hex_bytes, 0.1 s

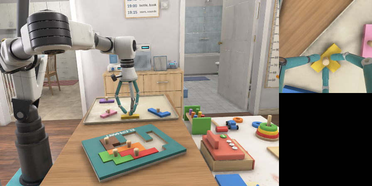R -56 330 891, 0 100 0, -31 0 95, 27, tips 0 -20 199, 17 10 199, -17 10 200. Base. Camera 366, -1 27 96, 100 4 0

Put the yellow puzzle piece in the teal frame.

800800800800800800E5180080080080080080080E7FA800800800800
